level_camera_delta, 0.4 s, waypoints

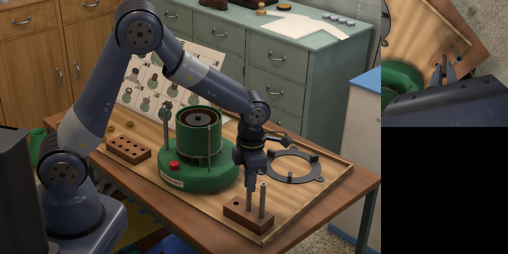R 138 821 1089, 1 100 0, 20 0 -98, 13. Base. Camera 946, -1 51 86, 100 2 0

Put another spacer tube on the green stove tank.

R496388521500500500487
